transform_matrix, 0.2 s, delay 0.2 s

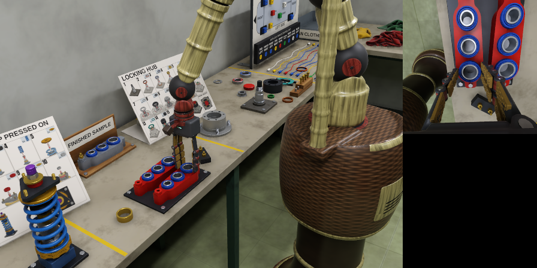R 347 382 69, 0 0 -100, 97 25 0, 52. Base. Camera -576 1043 799, 69 -54 -48, -64 -77 -5
matrix: -0.251 0.968 -0.001 0.347 0.968 0.251 0.005 0.382 0.005 0.000 -1.000 0.069; gripper: 0.052
base: 0.000 0.000 0.000

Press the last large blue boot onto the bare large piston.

matrix: -0.251 0.968 0.000 0.347 0.968 0.251 0.003 0.381 0.003 0.001 -1.000 0.068; gripper: 0.067
